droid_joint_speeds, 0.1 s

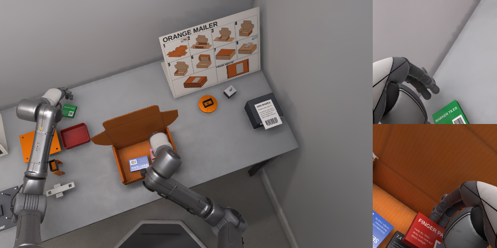R joints 20 13 -45 123 4 -96 35, 508 -27 881, -3 -2 -100, 94 35 -3, 43, tips 14 21 134, 26 80 135, 7 80 135, -11 47 61. L joints 26 28 -6 86 31 -72 0, 707 380 835, -2 1 -100, -98 20 3, 68, tips 12 -9 134, 26 -93 135, 6 -93 135, -11 -43 71. Torso joints 769. Base. Camera 210 -139 2099, 32 0 -95, 1 -100 0

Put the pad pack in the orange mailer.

[-0.23, 0.07, -0.14, -0.41, -0.17, 0.61, 0.04, 0.73, 0.000, 0.000, 0.000, 0.000, -0.011, -0.002, -0.006, -0.011, -0.001, 0.000, 0.000, 0.000, 0.00, 0.00, 0.00, 0.00, 0.00, -0.01, 0.00, 0.34, 0.000, 0.000, 0.000, 0.000, 0.000, 0.000, 0.000, 0.000, 0.000, 0.000, 0.000, 0.000, -0.003, 0.000, 0.000, 0.00]
